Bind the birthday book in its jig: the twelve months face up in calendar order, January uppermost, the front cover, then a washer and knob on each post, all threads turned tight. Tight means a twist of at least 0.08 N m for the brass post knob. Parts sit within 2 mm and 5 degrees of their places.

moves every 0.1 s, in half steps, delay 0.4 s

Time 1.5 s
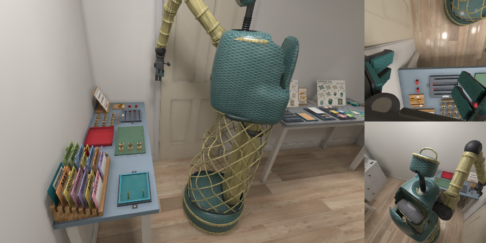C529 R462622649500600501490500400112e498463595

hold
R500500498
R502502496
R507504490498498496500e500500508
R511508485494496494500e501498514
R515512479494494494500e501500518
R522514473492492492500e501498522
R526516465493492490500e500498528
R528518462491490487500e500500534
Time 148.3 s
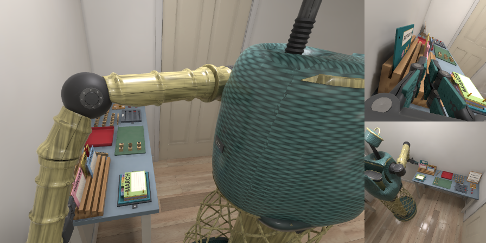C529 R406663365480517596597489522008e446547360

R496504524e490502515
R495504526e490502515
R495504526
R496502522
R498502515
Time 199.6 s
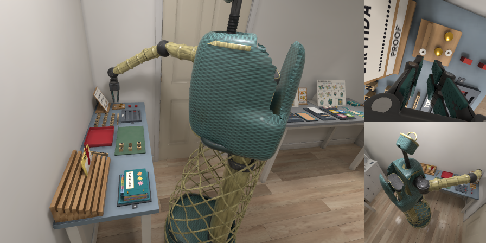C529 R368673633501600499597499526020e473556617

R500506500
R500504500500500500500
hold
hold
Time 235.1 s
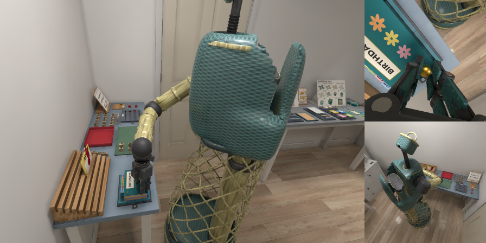C529 R470677402500600500565500424018e467637522

R498504500500604500500e559544478
R498504500500594500500e534524487
R498504500500582500500e504504499
R498504500500568500500e476484511
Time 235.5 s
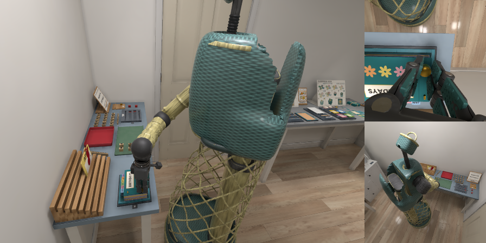C529 R470677402500600500485500401018e483652518

R498504500500548500500e468476515
R498504500500524500500
hold
hold
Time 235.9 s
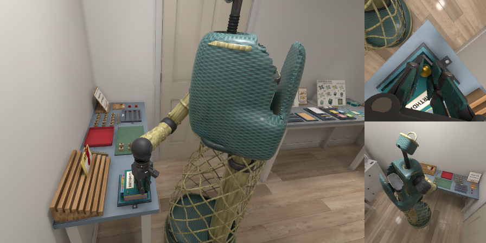C529 R470677402500600500423500436018e491658514

R498504500500498500510
R498504500500498500506
R500500498500494500500
R502498498500470500500
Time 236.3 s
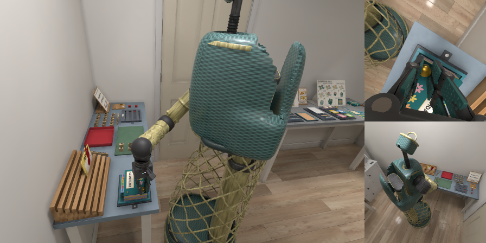C529 R470677402500600500411500455018e487656516

R502498500500440502500e454464515
R500498500500414500500e439450521
R500498500500396498500e431436520
R500498498500388498500e430430518
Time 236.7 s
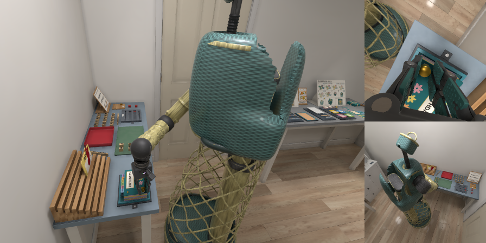C529 R470678402500600500411500454024e487655516

R500498500500386500500e436428515
R500500500500384500500e439428510
R500498500500384498500e444426507
R500498500500386498500e450428504
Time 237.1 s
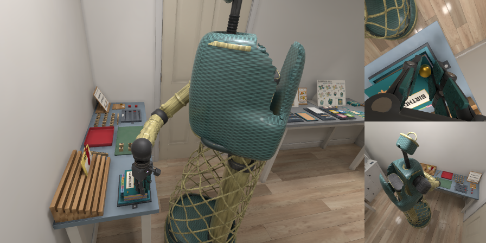C529 R470678402500600501453500412024e474645520

R500498498500386498500e453428501
R502498498500388498500e458432496
R502498500500390498500e464436495
R500500500500392498500e468438494
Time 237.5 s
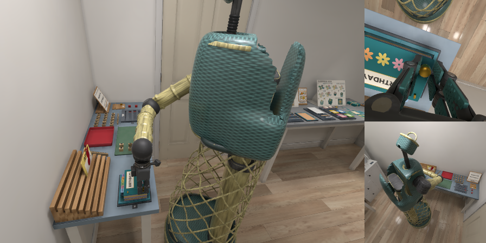C529 R470678402499600501537501407024e461629522

R500498500500390500500e470438492
R500498500500392500500e473440489
R500500500500392498500e478444490
R500498500500394498500e480446490
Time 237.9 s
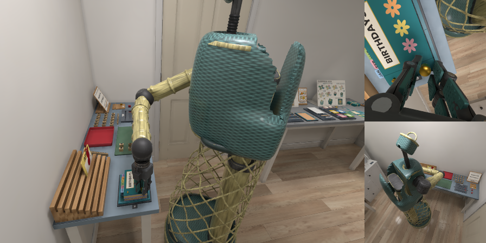C529 R470678402500600500594500466024e452614521

R502498500500396500500e483450487
R502498498500396500500e485452487
R500500500500396500500e485450489
R500500500500396500500e487452486
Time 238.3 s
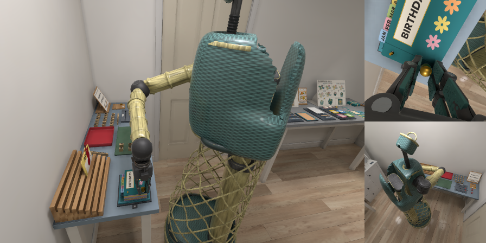C529 R470678402500600500588500547024e446601519

R500498500500398500500e489456488
R500498500500396498500e491458487
R500500500500396498500e491456487
R500500500500398500500e493464487
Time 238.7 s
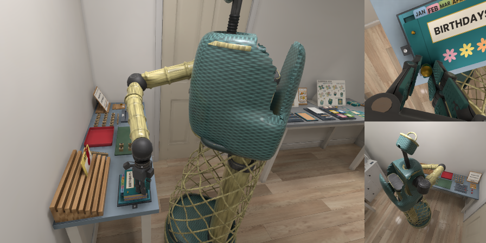C529 R470678402500600501528500596024e442589515

R500498500500414500500e501506504
R500500500500432500476e506538519
R500500500500460500500e506534517
hold
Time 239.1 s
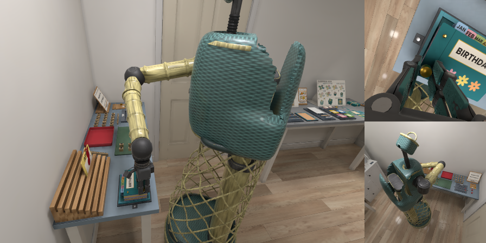C529 R470678402500600500452500588024e440580512

R500500498500498500500
R500500500500502500500
R500500500500526500500e501508506
R500500500500556500500e506524507
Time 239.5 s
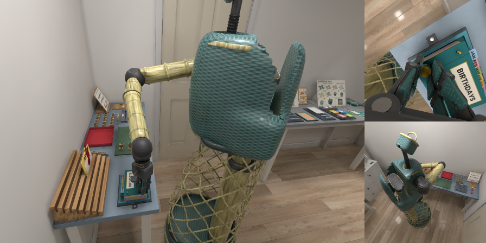C529 R470677402500600500415500553018e441584514

R500500500500580500500e509536513
R500500500500596500500e511544516
R500500500500604500500e513548516
R500500500500606500500e515550515
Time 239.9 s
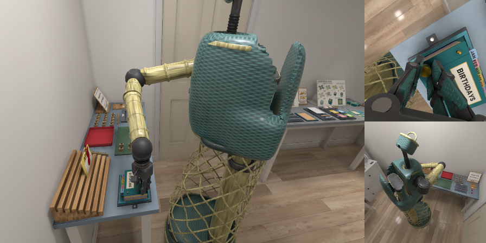C529 R470677402500600500419500559018e441585514

R500500500500608500500e517554515
R500500500500608500500e519554514
R500500500500608500500e523556512
R500500500500608500500e527560511
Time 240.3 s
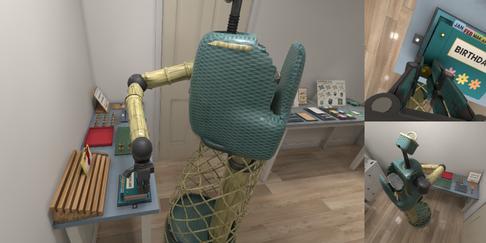C529 R470677402500600500475500597018e443594517

R500500500500608500500e529560511
R500500500500608500500e530562508
R500500498500608500500e536564505
R500500500500612500500e540566504
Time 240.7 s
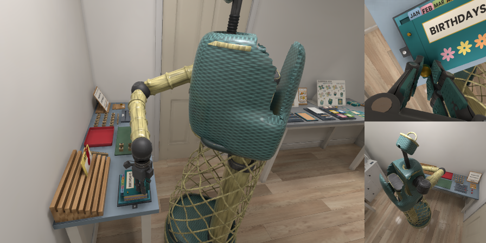C529 R470677402500600500554500584018e448606520

R500502500500614500500e544568503
R500502500500612500500e549572498
R498500500500612500500e554572495
R498502500500614500500e558572492
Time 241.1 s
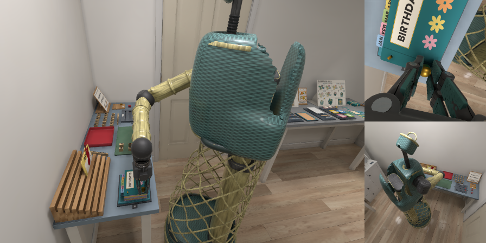C529 R470677402500600500598500518018e455619522

R498502500500614500500e563570489
R498502500500614500500e568570484
R498502500500614500500e572568481
R498502500500614500500e577566476
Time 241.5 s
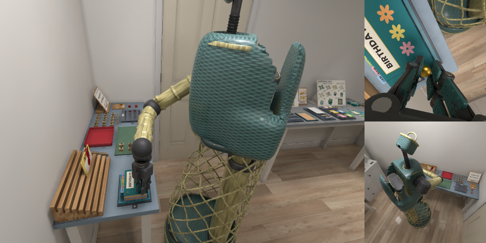C529 R470677402500600500578500437018e465635522

R498502500500610500500e578562472
R498502500500600500500e551538481
R498502500500592500500e521514492
R498502500500580500500e498498500
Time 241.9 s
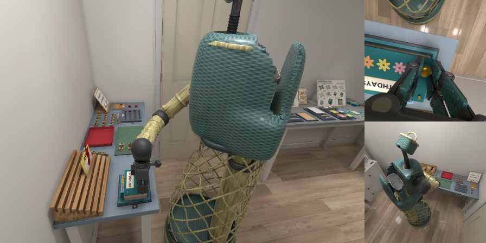C529 R470677402500600500503500400018e480650519

R498502500500566500500e476484511
R498502500500542500500e470480512
R498502500500518500500
hold
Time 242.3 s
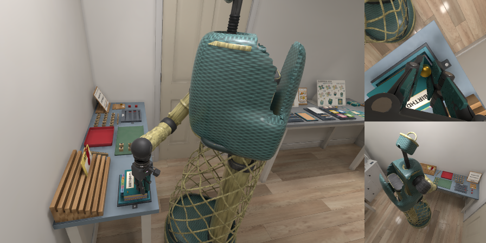C529 R470677402500600500432500427018e491659514

hold
R500502500500498500510
R500502500500498500506
hold
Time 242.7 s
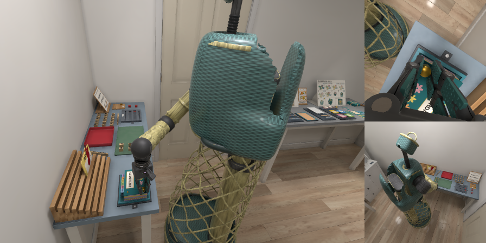C529 R470677402500600500411500454018e488657516

hold
R502498498500492502500
R500500498500464502500
R500500500500434500500e452460516
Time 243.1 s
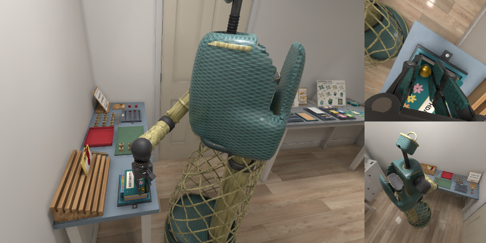C529 R470678402500600500411500454024e488657516

R498498500500410498500e441448520
R500498500500394498500e431436520
R500498500500388500500e430430518
R500498500500386500500e433428513
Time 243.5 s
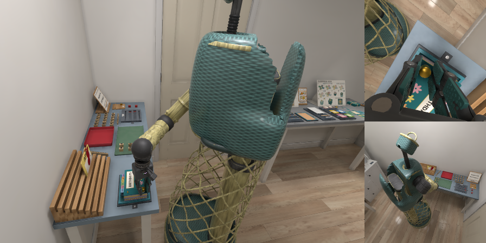C529 R470678402499600500417500444024e484654517

R500498500500384498500e439426510
R500498500500384498500e444428507
R500498500500386498500e449428502
R502500498500386498500e455430499
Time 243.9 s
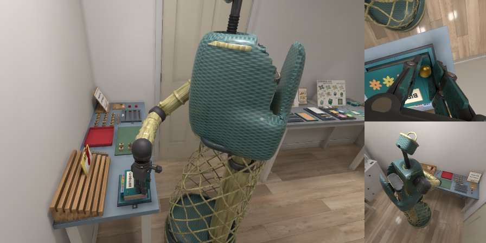C529 R470678402499600500478500403024e471641521

R500498498500390498500e460432496
R500498500500392500500e464436495
R500498500500392500500e466436495
R500498500500392498500e470438492
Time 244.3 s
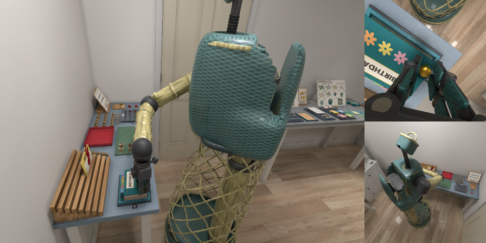C529 R470678402499600501560501420024e458625522

R500498500500392498500e474440491
R500500500500392500500e478444490
R500500498500392500500e479446488
R502500500500392498500e481446486
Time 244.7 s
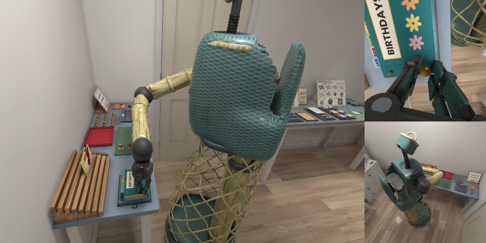C529 R470678402499600501600501491024e450611521

R500498500500394498500e484448489
R500498500500396500500e487452486
R500498500500396500500e489456486
R500500500500398500500e489454486
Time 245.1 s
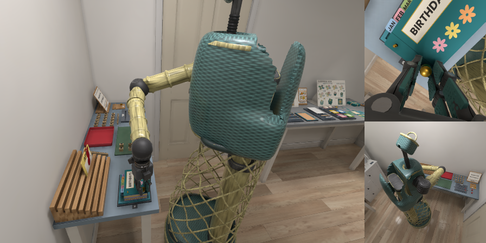C529 R470678402500600500574500567024e445598518

R500500500500398500500e491456486
R500500500500398500500e493464487
R502498500500402498500e496476491
R500498500500418498500e501510506
